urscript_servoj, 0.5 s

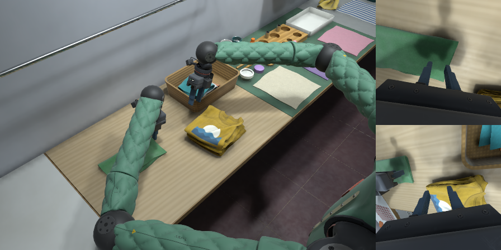R joints 82 41 -78 98 94 -83 51, 816 -122 155, -1 29 -96, 7 -95 -29, 43. L joints 71 28 -72 89 67 -104 51, 856 93 55, 1 13 -99, -8 -99 -13, 31. Torso joints 613. Base. Camera 144 620 1027, 48 -51 -71, -71 -70 2
servoj([1.4236, 0.7206, -1.3674, 1.7138, 1.6406, -1.4478, 0.8977]) # right
rq_move(156) # right
servoj([1.2336, 0.4836, -1.2498, 1.5458, 1.1770, -1.8088, 0.8962]) # left
rq_move(184) # left
set_torso([0.613])
set_base([0.000, 0.000, 0.0000])

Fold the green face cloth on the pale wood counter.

servoj([1.3988, 0.7531, -1.3469, 1.7223, 1.6502, -1.4030, 0.9418]) # right
rq_move(155) # right
servoj([1.2165, 0.4396, -1.2487, 1.5085, 1.1575, -1.8035, 0.9765]) # left
set_base([0.000, 0.000, -0.0001])
